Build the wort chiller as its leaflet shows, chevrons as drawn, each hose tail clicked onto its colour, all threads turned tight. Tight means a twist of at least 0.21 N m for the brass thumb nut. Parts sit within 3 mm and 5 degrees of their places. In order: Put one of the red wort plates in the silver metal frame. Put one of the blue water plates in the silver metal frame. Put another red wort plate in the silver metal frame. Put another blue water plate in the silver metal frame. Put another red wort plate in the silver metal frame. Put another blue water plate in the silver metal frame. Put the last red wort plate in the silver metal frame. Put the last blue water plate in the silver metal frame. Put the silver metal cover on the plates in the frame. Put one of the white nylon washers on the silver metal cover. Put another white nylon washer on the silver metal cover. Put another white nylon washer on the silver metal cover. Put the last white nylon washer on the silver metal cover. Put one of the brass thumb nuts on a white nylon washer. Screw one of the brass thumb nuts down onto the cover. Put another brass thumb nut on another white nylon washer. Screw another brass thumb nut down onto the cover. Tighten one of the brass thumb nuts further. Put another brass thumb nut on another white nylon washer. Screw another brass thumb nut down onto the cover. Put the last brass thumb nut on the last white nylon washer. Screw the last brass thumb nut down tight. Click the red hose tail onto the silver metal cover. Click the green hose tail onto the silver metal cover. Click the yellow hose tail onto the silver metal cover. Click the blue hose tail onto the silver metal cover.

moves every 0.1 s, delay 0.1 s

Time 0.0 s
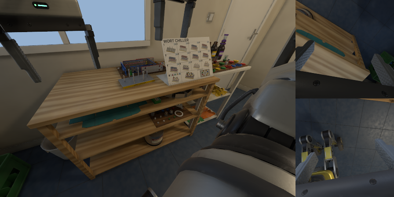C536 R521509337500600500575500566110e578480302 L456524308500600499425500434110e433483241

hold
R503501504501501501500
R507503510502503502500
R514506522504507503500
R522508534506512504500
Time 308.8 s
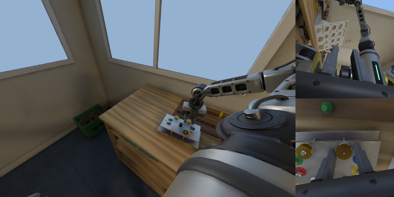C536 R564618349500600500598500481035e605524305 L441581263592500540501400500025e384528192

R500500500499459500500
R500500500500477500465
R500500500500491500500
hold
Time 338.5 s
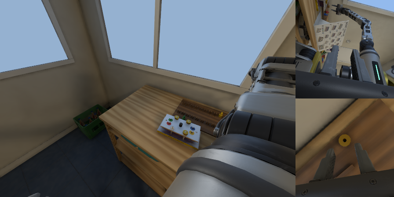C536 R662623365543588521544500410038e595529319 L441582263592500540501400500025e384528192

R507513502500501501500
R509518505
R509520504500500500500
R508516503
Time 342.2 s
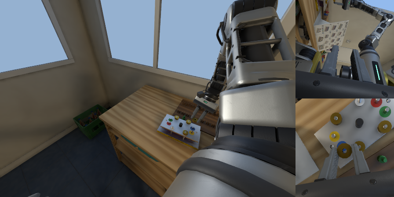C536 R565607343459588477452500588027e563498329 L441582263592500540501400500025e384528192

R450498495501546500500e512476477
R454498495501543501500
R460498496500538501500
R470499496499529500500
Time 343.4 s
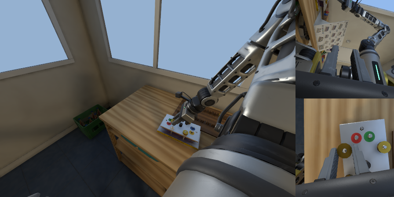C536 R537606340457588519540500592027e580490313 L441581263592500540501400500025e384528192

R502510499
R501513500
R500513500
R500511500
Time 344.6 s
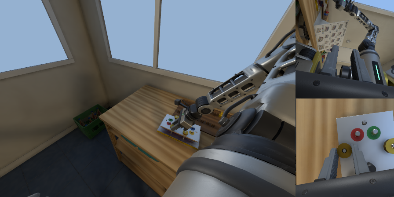C536 R537616340457588519540500592027e596507311 L441582263592500540501400500025e384528192

hold
R501502500500500499510
R501502500500500499508
hold
hold
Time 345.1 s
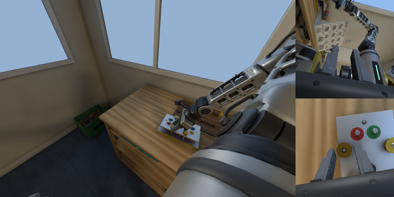C536 R537617340457588519540500592035e596508310 L441582263592500540501400500025e384528192

R499500500499500498500
R500500500497500495500e496500504
R500501500495500489500e495501507
R500502500492500482500
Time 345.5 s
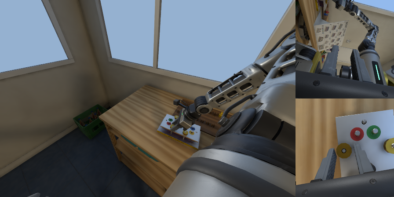C536 R537617340460590517540500592035e595508311 L441581263592500540501400500025e384528192

R500502500491500478500
R500501500491500478500
R501500500492500482500
R502500500495500488500
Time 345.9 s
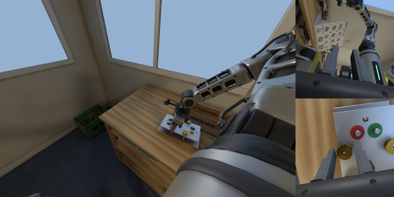C536 R537618340488599505540500592035e594515317 L441582263592500540501400500025e384528192

R502500499498489493500
R501500499499468497500
R500500500500452499500
R500501501500447500500
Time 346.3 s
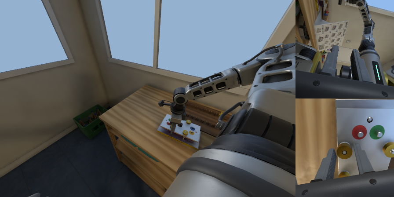C536 R538618339500600500520500598035e594522319 L441582263592500540501400500025e384528192

R500501500500447500500
R500500500500447500500
R500499500500447500500
R500500500500447500500
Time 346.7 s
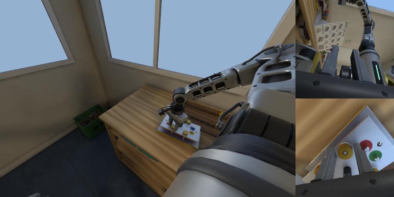C536 R538618340500600500445500583035e593522319 L441582263592500540501400500025e384528192

R500500500500447500500
R500500500500447500500
R500500500500447500500
R500500500500447500500
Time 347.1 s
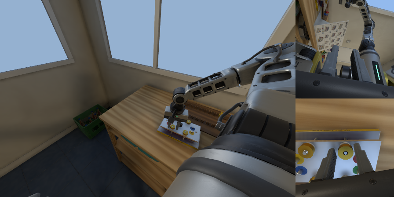C536 R538618340500600500402500520035e593521320 L441582263592500540501400500025e384528192

R500500500500459500500
R500500500500480500500
R500500500500494500465
hold
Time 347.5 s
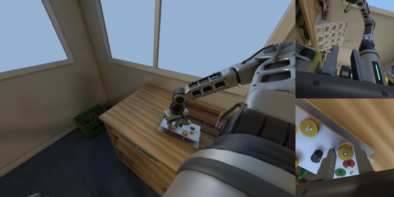C536 R538618340500600500407500464035e593521320 L441582263592500540501400500025e384528192

hold
R501500501500501500500
hold
hold
R501500501500525500500
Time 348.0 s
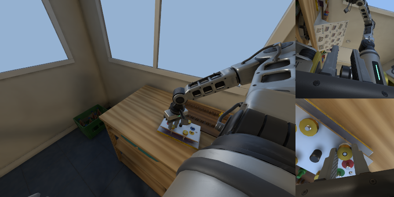C536 R537618340500600500407500463027e593521320 L441582263592500540501400500025e384528192

R501500501500550500500
R501500501500561500500
R501500501500562500500
R502500501500562500500
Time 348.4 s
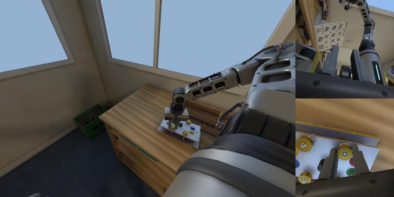C536 R537618339500600500402500520027e593522320 L441582263592500540501400500025e384528192

R502500501500562499500
R502500501500562499500
R502500500500562499500
R502500500500562499500
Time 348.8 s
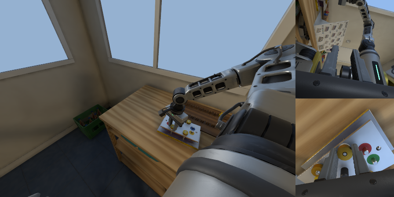C536 R537618340499600500454500589027e594523319 L441582263592500540501400500025e384528192

R502500500500562499500
R502500500500562499500
R502499500500562499500
R502499500500562500500
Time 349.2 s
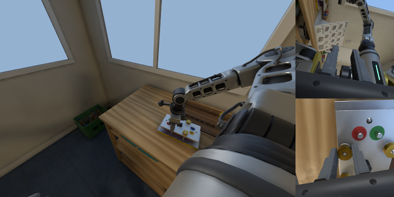C536 R537618340500600500541500591027e594523319 L441582263592500540501400500025e384528192

R502499499500562500500
R502499499499562500500
R502499499499562500500
R502499499499562500500
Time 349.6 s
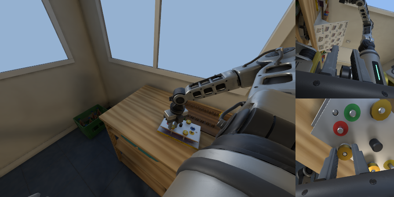C536 R537618340500600500597500524027e595524318 L441582263592500540501400500025e384528192

R502499499500562500500
R501499499500562500500
R501499499500562500500
R501499499500562500500
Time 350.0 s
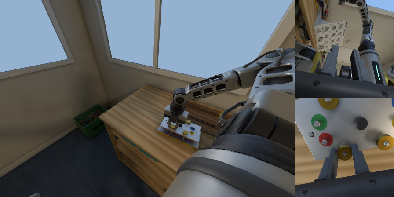C536 R537618340500600500579500439027e595524318 L441582263592500540501400500025e384528192

R501499499500557500500
R501499500500537500500
hold
hold
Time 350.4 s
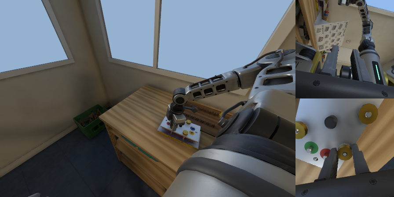C536 R537618340500600500516500401027e595525318 L441582263592500540501400500025e384528192

hold
hold
Re502504498
R501499500
Re504507497
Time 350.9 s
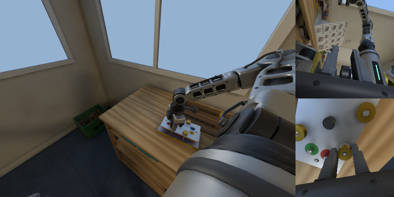C536 R538618340500600500514500401027e596526318 L441582263592500540501400500025e384528192

hold
Re504507497
hold
Re502507498
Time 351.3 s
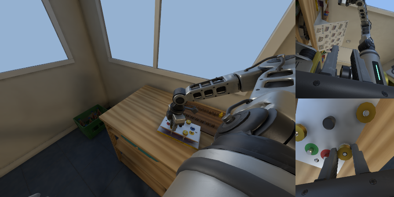C536 R538618340500600500514500401027e597529317 L441582263592500540501400500025e384528192

hold
Re503507498
hold
Re503505498
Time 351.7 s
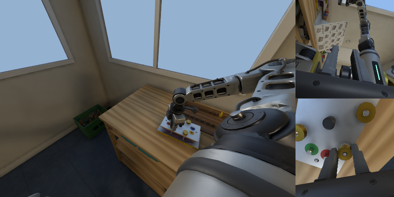C536 R538618340500600500514500401027e598531316 L441582263592500540501400500025e384528192

hold
Re502506498 Le499500500
hold
Re502505499
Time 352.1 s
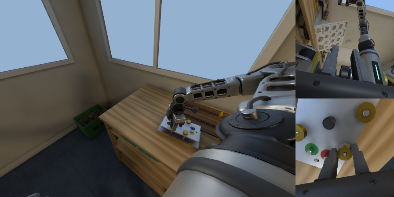C536 R538618340500600500514500401027e599533315 L441581263592500540501400500025e384528192

hold
Re502506498 Le499500499
hold
Re502506498 Le499500500
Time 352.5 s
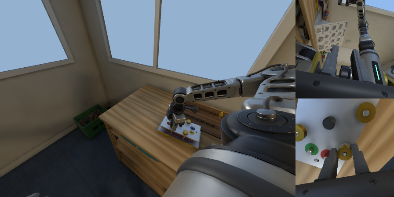C536 R538617340500600500514500401027e599534314 L441581263592500540501400500025e384528192

hold
Re502506498 Le499500500
hold
hold
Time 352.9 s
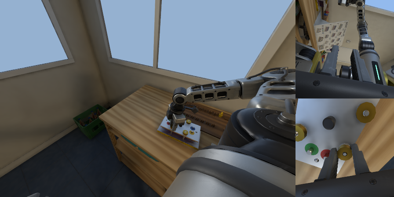C536 R538618340500600500514500401027e600537314 L441581263592500540501400500025e384528192

hold
R501498500499501499510
R501498499499497499508
R500498499499476500500
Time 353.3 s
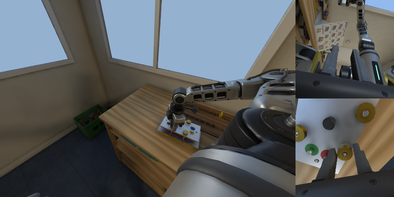C536 R538617340501600500514500401037e600537314 L441581263592500540501400500025e384528192

R500500500500453500500
R500500500500441500500
R500500500500439500500
R500500500499439501500e501502499
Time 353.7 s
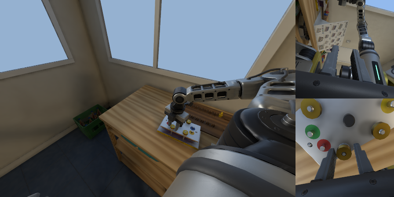C536 R538617339501600500573499432035e600537314 L441581263592500540501400500025e384528192

R499500500499439501500
R500500500500439500500
R500500499500439500500
R500500500500439500500
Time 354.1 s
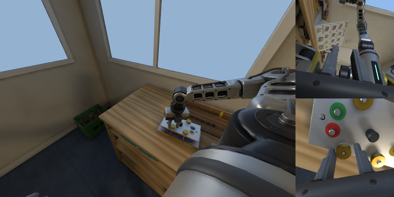C536 R538616339500600500599500515035e600536314 L441581263592500540501400500025e384528192

R500500500500439500500
R500500500500439500500
R500500500500439500500
R500500500500439500500e500503499 Le499500500
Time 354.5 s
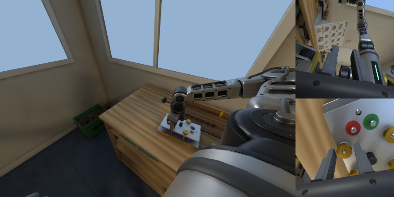C536 R538616339500600500549500587035e600536314 L441581263592500540501400500025e384528192

R500500500499439500500
R500499501500439500500
R500500500500439500500
R500500500500440500500
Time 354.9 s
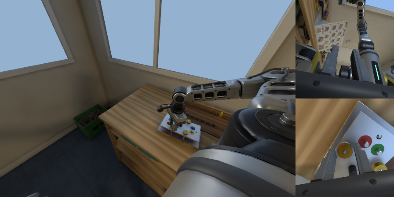C536 R538617339501600500462500593035e600536314 L441581263592500540501400500025e384528192

R500500500499440500500
R500500500499439500500
R500500500500439501500
R500500500500439501500
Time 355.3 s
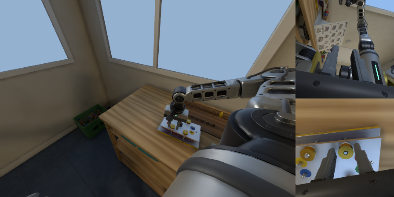C536 R538617339501600499404501528035e600536314 L441581263592500540501400500025e384528192

R500500500500439500500
R500500500500439500500e500503499 Le499500500
R500500500500442500500
R500500500500459501500
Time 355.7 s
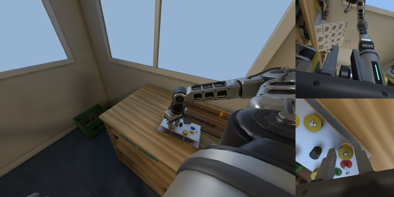C536 R538617339501600500418500443035e600536314 L441581263592500540501400500025e384528192

R500501500500478500466
R500500500500491500500
hold
hold
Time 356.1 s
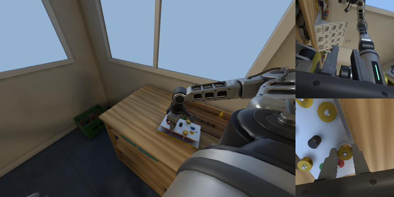C536 R538617339500600500439500421027e600536314 L441581263592500540501400500025e384528192

R500500501500504500500
R500500501500523500500
R500500501500545500500
R500500501500556500500
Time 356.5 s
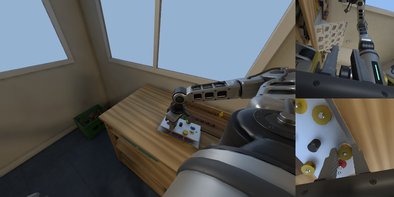C536 R538617339500600500423500436027e600536314 L441581263592500540501400500025e384528192

R501500501500558500500
R501500501500558500500
R501500501500558499500
R502500501500558499500e501503499 Le499500500
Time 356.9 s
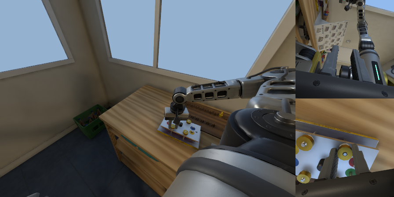C536 R537617339500600499401500515027e600536314 L441581263592500540501400500025e384528192

R502500501500558499500
R502500501500559499500
R503500501500559499500
R503500501500558499500
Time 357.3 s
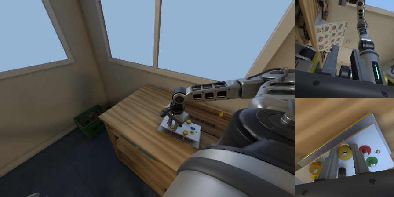C536 R537617339499600499446500584027e600536314 L441581263592500540501400500025e384528192

R503500500500558499500
R503500500500558499500
R503500500499558499500
R503500499499558499500
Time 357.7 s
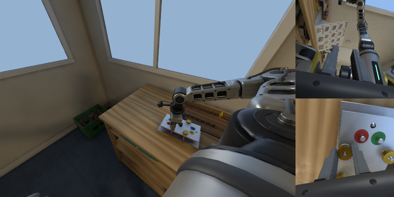C536 R537617340499600500526500597027e600536314 L441581263592500540501400500025e384528191

R503500499499559499500e501503498 Le499500500
R503500498499559499500
R503500498499558499500
R503500498499558499500
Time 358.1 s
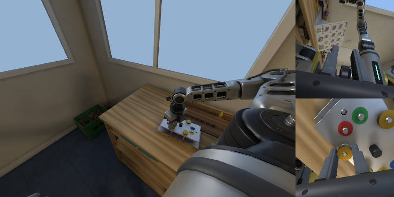C536 R537617340499600500590500544027e600537314 L441581263592500540501400500025e384529191

R502500498499558499500
R502500498499558499500
R502500498499558499500
R501500498499558500500
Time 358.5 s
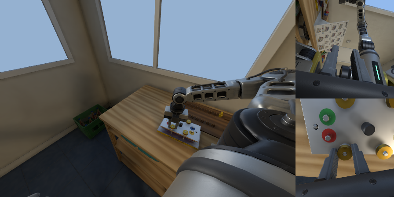C536 R537617340500600500593500462027e600537314 L441581263592500540501400500025e384529191

R501500498499558500500e501503499 Le499500500
R501500498499558500500
R500500498499554499500
R500500499499534499500
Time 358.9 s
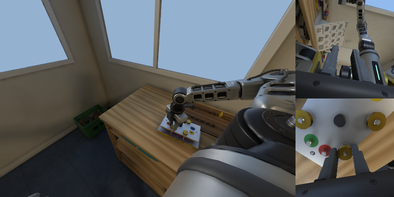C536 R538618340500600500533500406027e600537314 L441581263592500540501400500025e384529191

R500500499500513500500
hold
hold
R500500499500499500510
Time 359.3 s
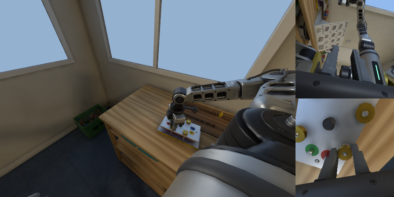C536 R538618340500600500513500401027e600537314 L441581263592500540501400500025e384529191

R500500499500499500508
hold
hold
R500500501500496500500
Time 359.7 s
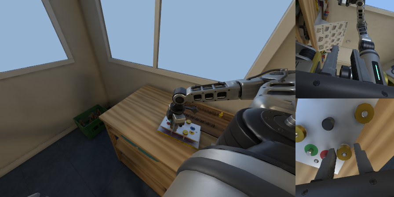C536 R538618339500600500513500401035e600537314 L441581263592500540501400500025e384529192

R500500500500475500500
R500500500500453500500
R500500500499442500500
R500500500499439500500
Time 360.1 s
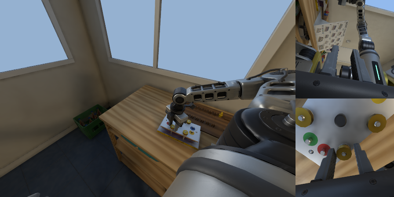C536 R538618339501600500556500417035e600537314 L441581263592500540501400500025e384529192

R500500500500439501500e500501499
R500500500500439501500
R500500500500439500500
R500500500500439500500
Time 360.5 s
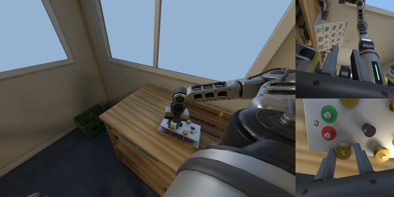C536 R538617339500600500600500493035e600536314 L441581263592500540501400500025e384529191

R500500500500439500500
R500500500500439500500e500503500 Le499500500
R500500500500439500500
R500500501500439500500
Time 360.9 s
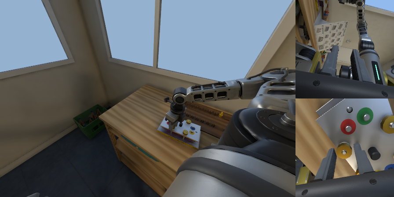C536 R538617339500600500567500574035e600536314 L441581263592500540501400500025e384529191

R500501500499439500500
R500500500500439500500
R500500500500440500500
R500500500500440500500
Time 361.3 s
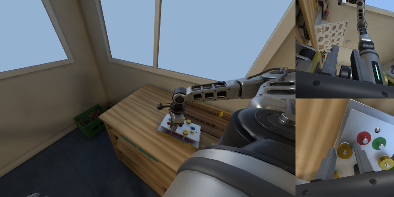C536 R538617339500600500484500599035e600536314 L441581263592500540501400500025e384529191

R500500500500439500500
R500500500500439500500
R500500500500439500500e501503499 Le499500500
R500500500499439500500
